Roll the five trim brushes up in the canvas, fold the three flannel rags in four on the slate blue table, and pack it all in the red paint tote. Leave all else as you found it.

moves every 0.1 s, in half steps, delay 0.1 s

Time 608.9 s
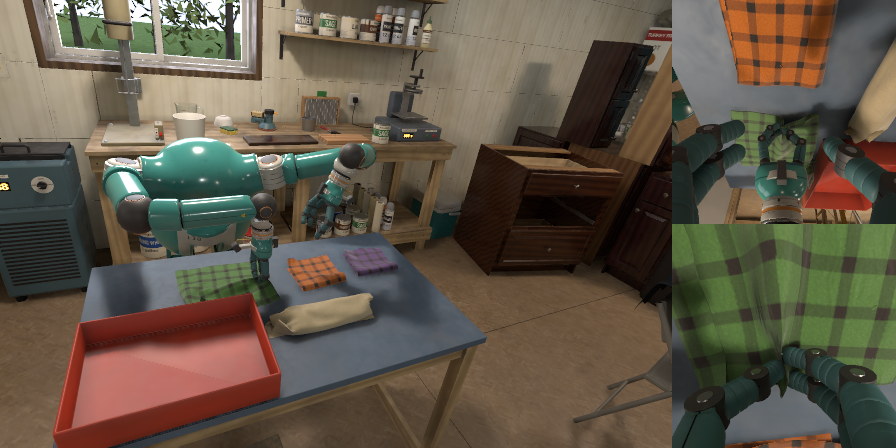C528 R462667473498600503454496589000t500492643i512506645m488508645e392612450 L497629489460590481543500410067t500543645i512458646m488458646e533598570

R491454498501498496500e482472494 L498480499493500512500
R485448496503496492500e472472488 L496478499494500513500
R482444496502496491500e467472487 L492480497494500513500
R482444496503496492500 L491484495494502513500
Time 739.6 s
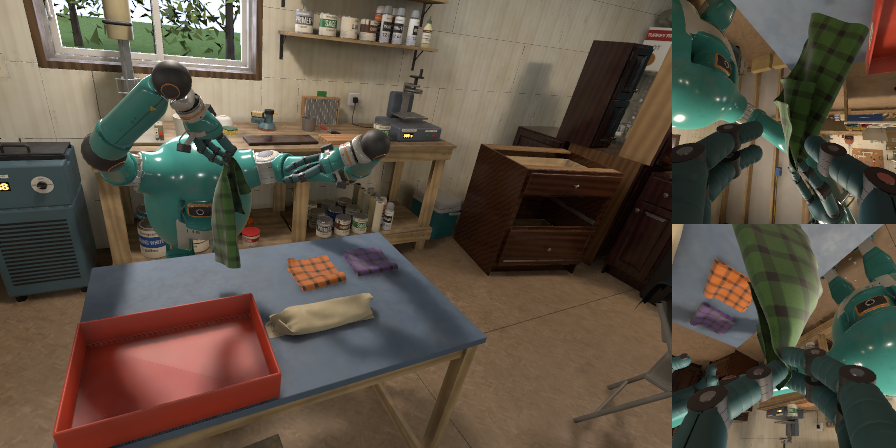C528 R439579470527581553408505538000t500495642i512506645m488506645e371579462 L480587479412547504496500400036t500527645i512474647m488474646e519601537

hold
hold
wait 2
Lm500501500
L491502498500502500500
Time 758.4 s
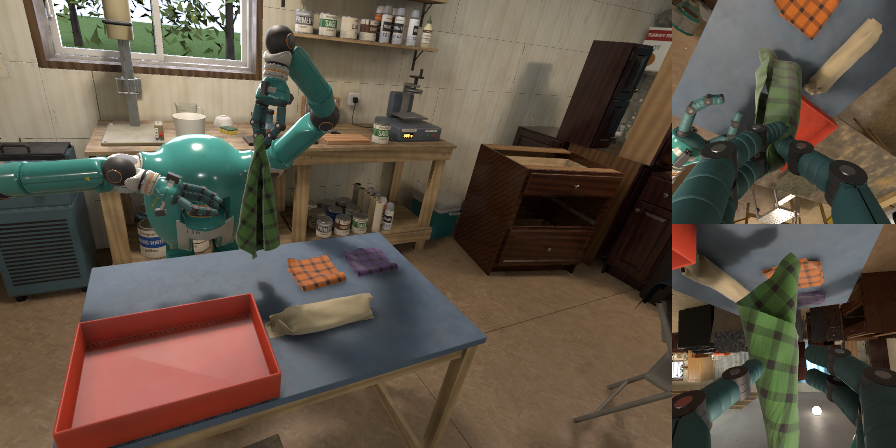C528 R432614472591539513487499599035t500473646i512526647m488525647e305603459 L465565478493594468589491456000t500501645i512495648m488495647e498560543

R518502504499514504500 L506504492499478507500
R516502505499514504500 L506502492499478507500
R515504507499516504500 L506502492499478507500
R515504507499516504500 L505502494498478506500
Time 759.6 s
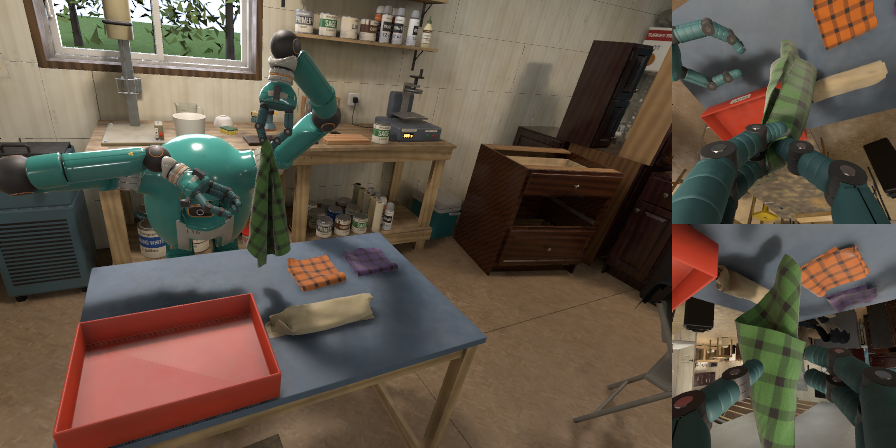C528 R442616476587545479524500597035t500473646i512526647m488525647e326596452 L469567474494593464600507502000t500500645i512495648m488495647e499561544

R515502510502520501500 L505504494499478507500
R515504510500520503500 L505502494498478509500
R515504510500520503500 L505502494498478509500
R515504510502520501500 L504502495499480507500
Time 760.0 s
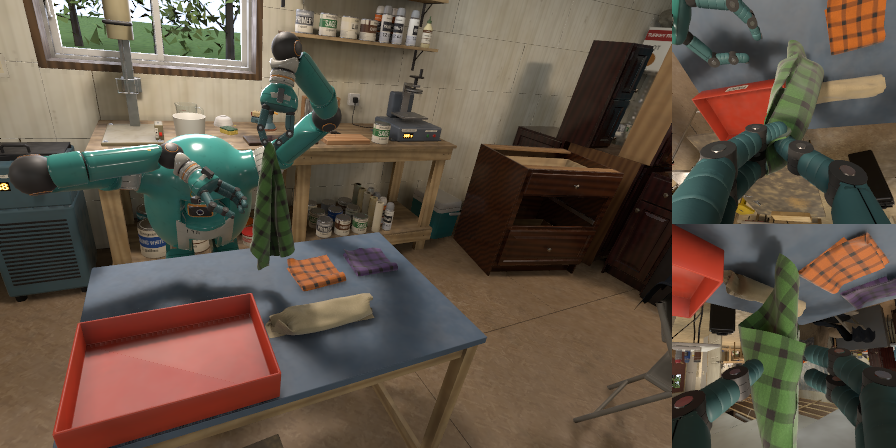C528 R444617478583547468536500593035t500473646i512526647m488525647e335594451 L470567473494593463598513516000t500500645i512494648m488495647e500561544

R515502510502520501500 L504502495501480508500
R515504510500520503500 L504502495501478508500
R515504510499520502500 L504502495499478507500
R515504510499520502500 L504502495499478507500
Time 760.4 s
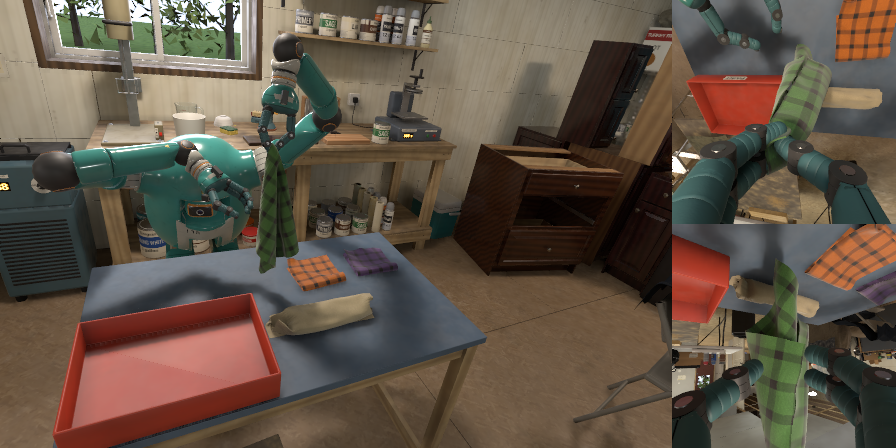C528 R448618480576548455551500586035t500473646i512526647m488525647e352590453 L471568472495592462592519533000t500500645i512494648m488495647e500561545

R514502511502520501500 L504502495499478507500
R514502511502520501500 L502502494499480507500
R515504510500520503500 L502502494501480508500
R515504510500518503500 L504502495501480508500
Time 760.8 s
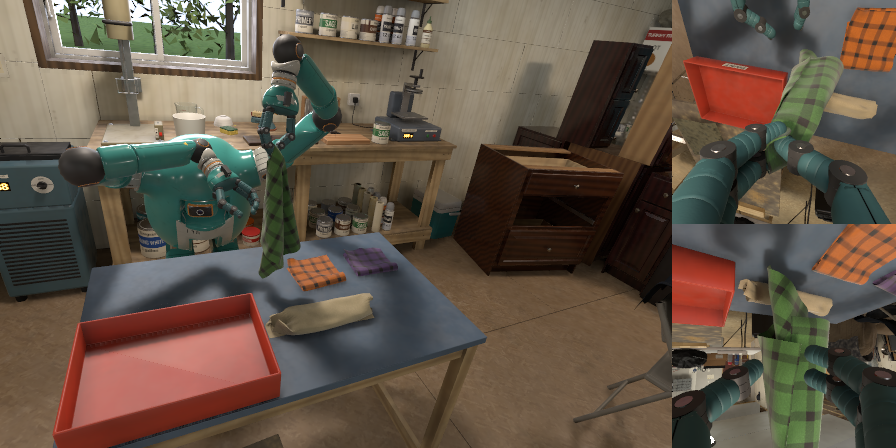C528 R451618482567549445564500577035t500473646i512526647m488525647e365587456 L471568470495592461585524547000t500500645i512494648m488496647e500561545

R513502510502514501500 L502502497501482506500
R508500506500510500500 L501502498499486504500
R503502502500506500500
hold
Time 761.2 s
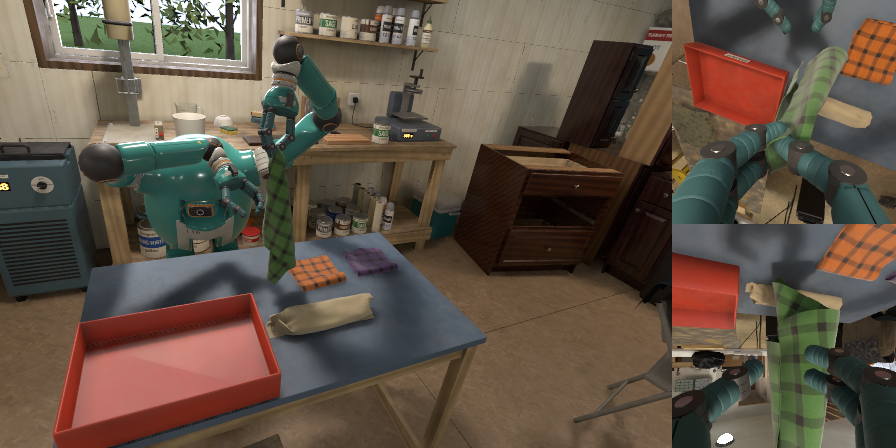C528 R453619483562550440569500572035t500473646i512526647m488525647e371585459 L472569470496592461579527555000t500500645i512494648m488496647e500561545

R500500500
hold
hold
hold
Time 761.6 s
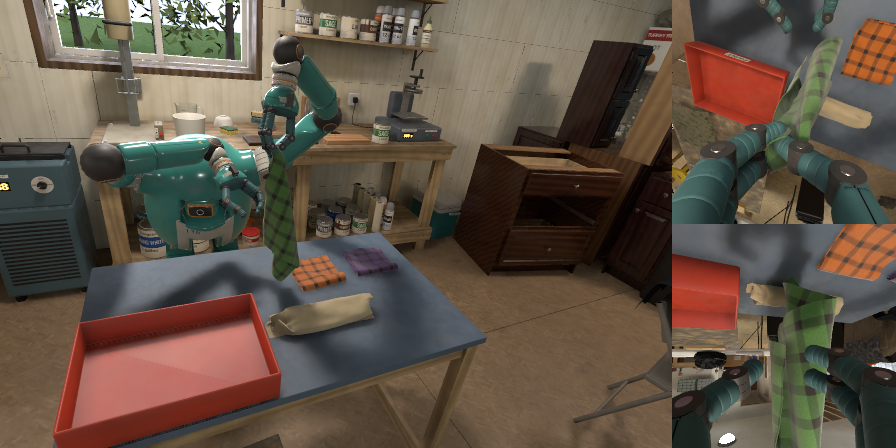C528 R453619483562550440570500572035t500473646i512526647m488525647e371585459 L472569470496592461579527555000t500500645i512494648m488496647e500561545

hold
hold
hold
hold
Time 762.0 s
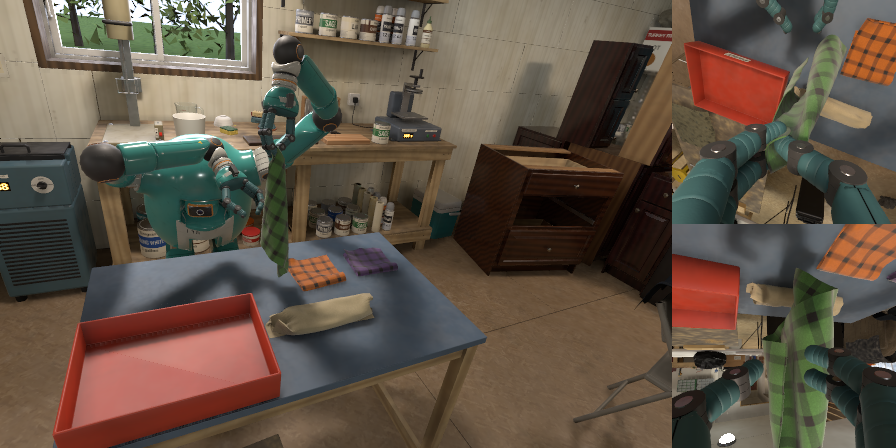C528 R453619483562550440570500572035t500473646i512526647m488525647e371585459 L472569470496592461579527555000t500500645i512494648m488496647e500561545

hold
hold
hold
hold
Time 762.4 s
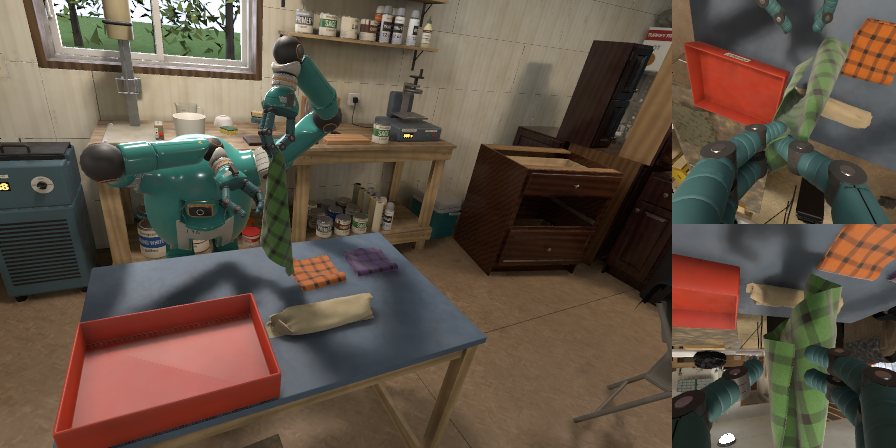C528 R453619483562550440570500572035t500473646i512526647m488525647e371585459 L472569470496592461579527555000t500500645i512494648m488496647e500561545

hold
hold
hold
hold
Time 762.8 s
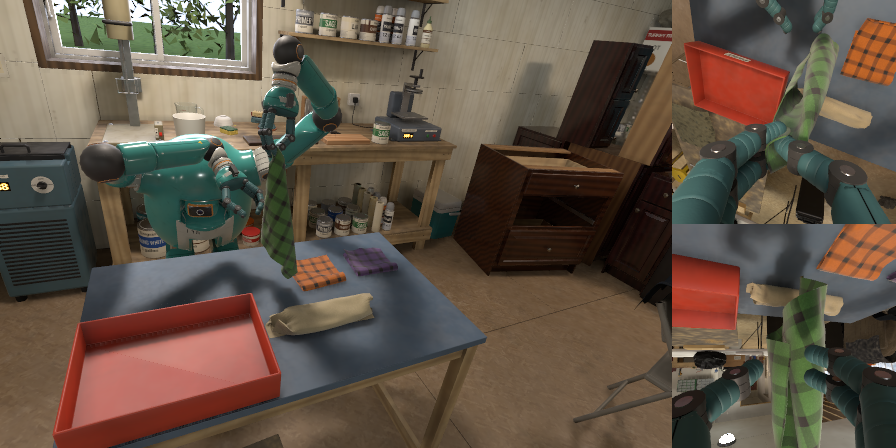C528 R453619483562550440570500572035t500473646i512526647m488525647e371585459 L472569470496592461579527555000t500500645i512494648m488496647e500561545

hold
hold
hold
hold
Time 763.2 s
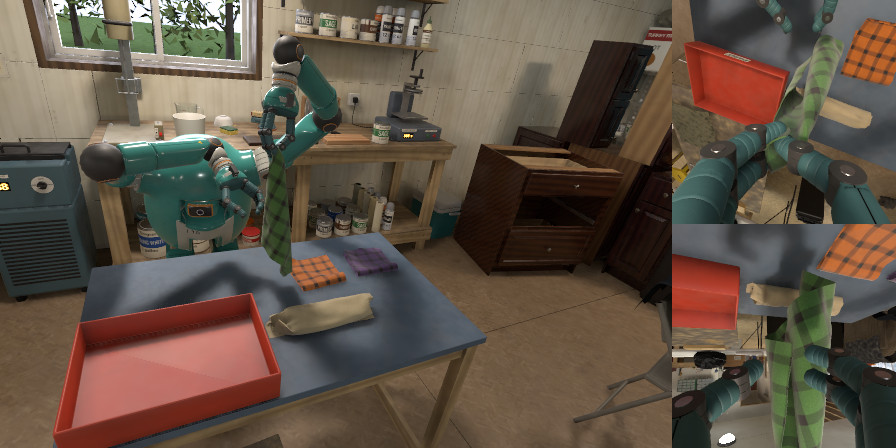C528 R453619483562550440570500572035t500473646i512526647m488525647e371585459 L472569470496592461579527555000t500500645i512494648m488496647e500561545

hold
hold
hold
hold
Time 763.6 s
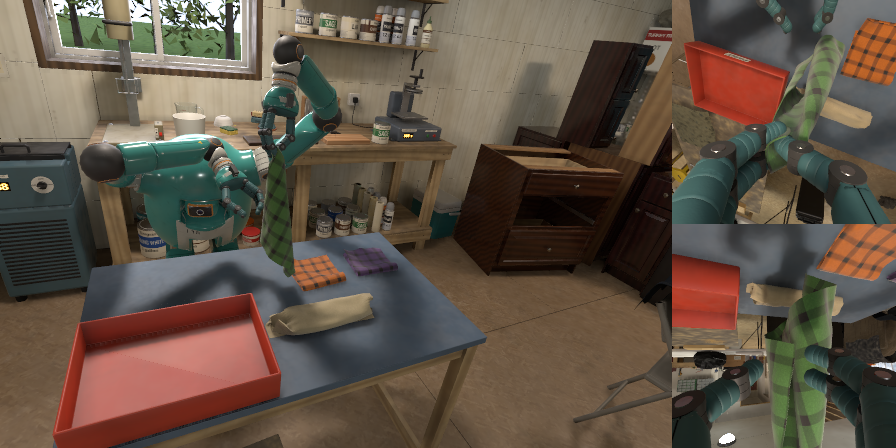C528 R453619483562550440570500572035t500473646i512526647m488525647e371585459 L472569470496592461579527555000t500500645i512494648m488496647e500561545

hold
hold
hold
hold
